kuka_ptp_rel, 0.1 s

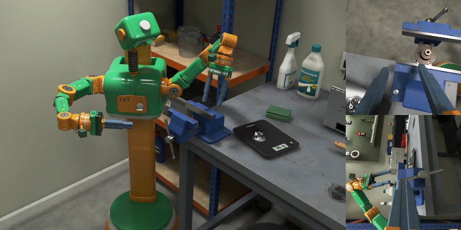R joints 105 20 -113 46 19 72 0, 456 48 1021, -8 99 -7, -1 -7 -100, 0. L joints 1 136 14 58 -34 102 -38, 335 340 1068, 40 -22 -89, -50 -87 -1, 52. Torso joints 632. Camera 1660 280 1765, -86 -6 -50, -7 100 1

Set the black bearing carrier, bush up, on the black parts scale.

R: PTP_REL {A1 -0.03, A2 -0.05, A3 0.00, A4 -0.11, A5 0.00, A6 0.05, A7 0.01}
L: PTP_REL {A1 -0.55, A2 0.61, A3 1.64, A4 1.83, A5 1.39, A6 0.12, A7 -0.87}
